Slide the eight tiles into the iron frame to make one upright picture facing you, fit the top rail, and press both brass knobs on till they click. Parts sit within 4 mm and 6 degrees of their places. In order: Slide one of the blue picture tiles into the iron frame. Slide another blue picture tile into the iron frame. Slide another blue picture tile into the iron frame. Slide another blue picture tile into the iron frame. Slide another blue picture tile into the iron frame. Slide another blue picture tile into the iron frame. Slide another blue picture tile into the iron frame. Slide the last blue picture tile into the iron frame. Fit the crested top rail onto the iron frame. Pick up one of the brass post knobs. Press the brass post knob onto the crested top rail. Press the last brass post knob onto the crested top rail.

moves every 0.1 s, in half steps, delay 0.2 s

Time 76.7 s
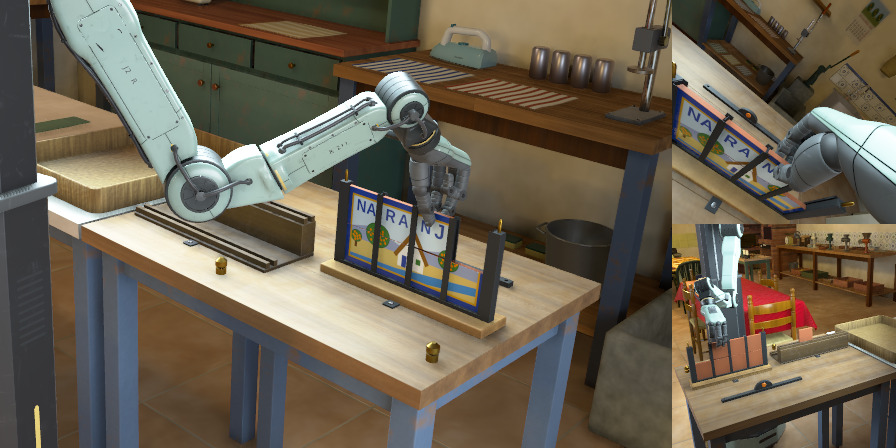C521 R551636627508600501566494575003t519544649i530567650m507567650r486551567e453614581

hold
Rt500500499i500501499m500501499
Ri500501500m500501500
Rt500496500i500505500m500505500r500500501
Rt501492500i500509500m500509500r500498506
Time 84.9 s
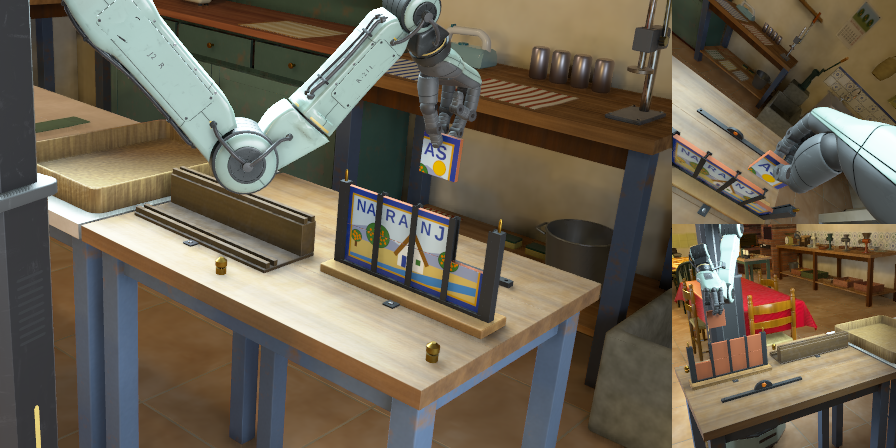C521 R555601624506600500567496574003t520544648i531566650m508567650r486551567e472601584

R546540461
R527544478
R512536491
R503524499
R498512499
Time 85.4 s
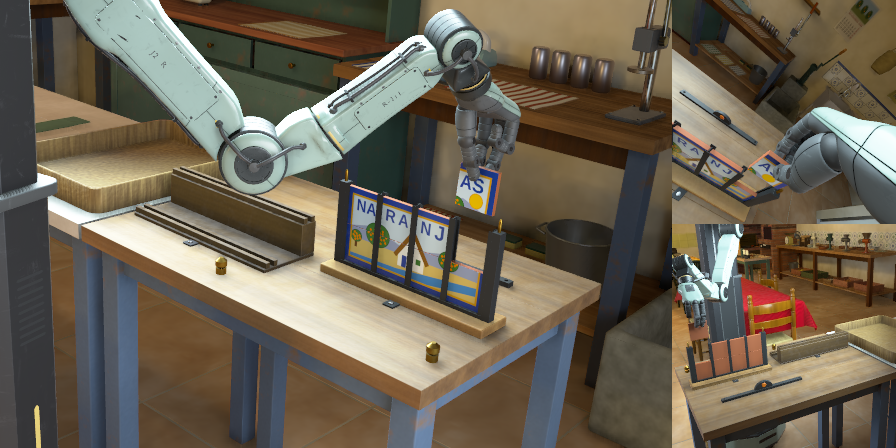C521 R566611614506600500567496574003t520544648i531566650m508567650r486551567e474600579

hold
hold
hold
R499504502501500498500t503525490m499486493
R499512502501500496500
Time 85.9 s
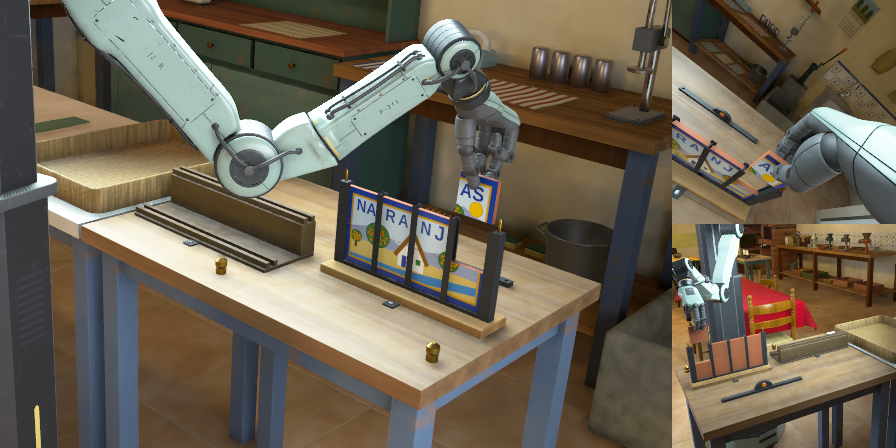C521 R566613614506600500567496574003t520544648i531566650m508567650r486551567e473601578

R497518501
R498522499
R500532500
R500544500
R500554500
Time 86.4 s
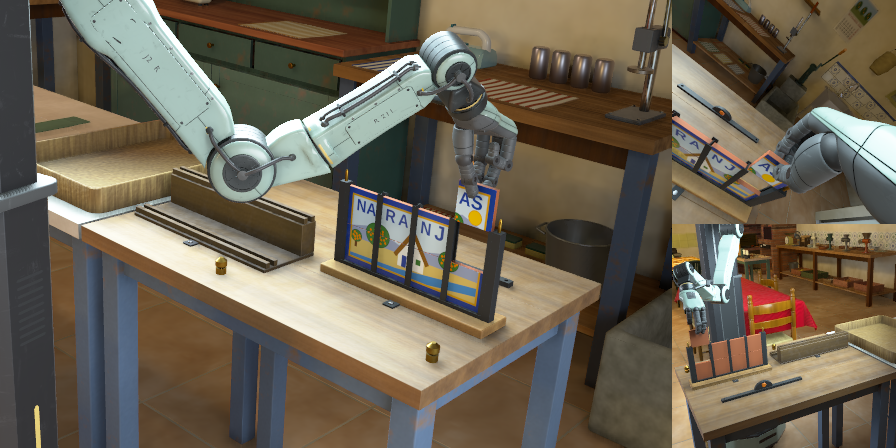C521 R566619614508600500567494574003t520544648i531566650m510567649r486551567e470604578

R500558500
R498552499
R498540499
R500526500
R500518500t502519493i498490496m498490495
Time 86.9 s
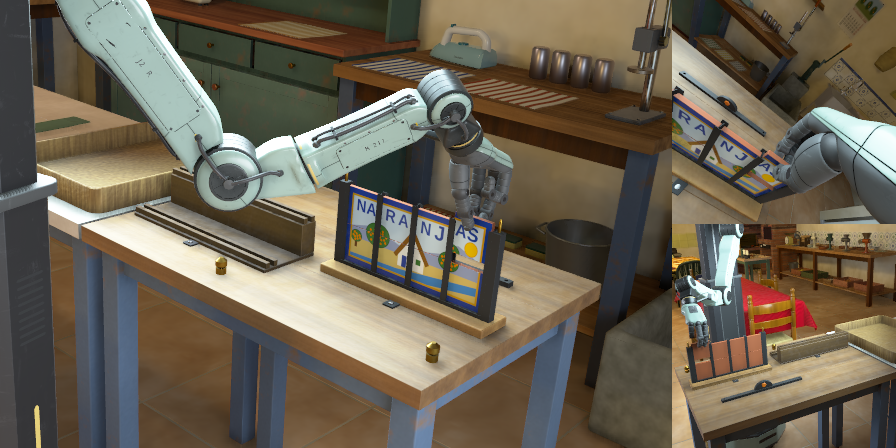C521 R566633614508600500567495574003t520544648i531566650m510567649r486551567e466607578

R497508501t501507498i499497499m499496498
R497502501t500499500i500501500m501500500
R500500500m501501500
Ri500501500m500501500
Rt500500499i500501500m500501500
